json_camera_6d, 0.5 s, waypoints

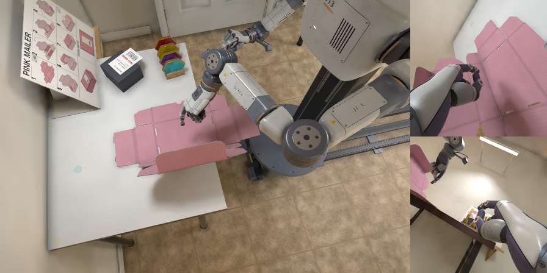R 79 -364 1215, -75 64 14, -32 -17 -93, 0, tips 32 78 94, 29 110 121, 6 40 64, -10 38 58, -22 37 55. L -14 -59 933, 22 62 75, 92 -39 5, 0, tips 33 -78 95, 29 -110 121, 6 -40 64, -10 -37 59, -22 -37 55. Camera 1761, -2 -40 -92
{"right": {"position": [0.079, -0.364, 1.215], "rotation": [0.574, 0.745, -0.340, -0.324, -0.175, -0.930], "gripper": 0.000, "thumb": [0.032, 0.078, 0.094], "index": [0.029, 0.110, 0.121], "middle": [0.006, 0.040, 0.064], "ring": [-0.010, 0.038, 0.058], "little": [-0.022, 0.037, 0.055]}, "left": {"position": [-0.014, -0.059, 0.933], "rotation": [-0.325, -0.682, 0.655, 0.920, -0.387, 0.053], "gripper": 0.000, "thumb": [0.033, -0.078, 0.095], "index": [0.029, -0.110, 0.121], "middle": [0.006, -0.040, 0.064], "ring": [-0.010, -0.037, 0.059], "little": [-0.022, -0.037, 0.055]}}

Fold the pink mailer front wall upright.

{"right": {"position": [0.078, -0.334, 1.265], "rotation": [0.578, 0.742, -0.339, -0.323, -0.174, -0.930], "gripper": 0.000, "thumb": [0.033, 0.078, 0.094], "index": [0.029, 0.109, 0.121], "middle": [0.006, 0.040, 0.065], "ring": [-0.010, 0.038, 0.058], "little": [-0.022, 0.037, 0.055]}, "left": {"position": [-0.008, -0.034, 0.990], "rotation": [-0.326, -0.697, 0.638, 0.926, -0.370, 0.069], "gripper": 0.000, "thumb": [0.033, -0.077, 0.094], "index": [0.029, -0.110, 0.122], "middle": [0.006, -0.040, 0.065], "ring": [-0.010, -0.038, 0.059], "little": [-0.022, -0.037, 0.055]}}
